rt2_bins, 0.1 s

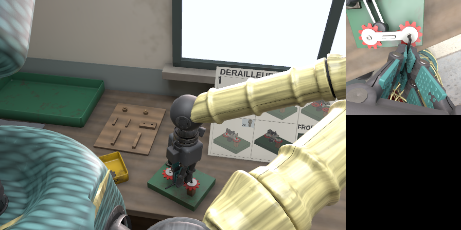R 513 -166 120, 0 5 -100, -71 -70 -4, 3. Camera -182 -251 897, 77 12 -62, 15 -99 -1

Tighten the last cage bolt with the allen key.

0 130 129 128 128 128 115 255
